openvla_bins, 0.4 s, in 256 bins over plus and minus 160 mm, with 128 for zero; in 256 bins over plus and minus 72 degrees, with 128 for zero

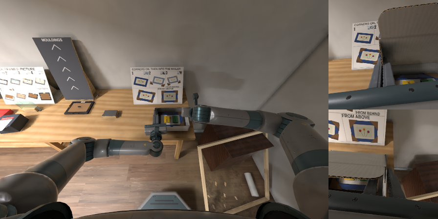R 156 15 747, -1 -2 100, 100 7 1, 22. L -58 17 778, -6 -72 69, 100 -8 0, 2. Base. Head 0 48. Camera 713, 0 -67 -75

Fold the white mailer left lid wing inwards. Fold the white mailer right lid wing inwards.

135 129 93 128 128 127 43 128 128 128 128 128 128 0 128 128 128 128 128
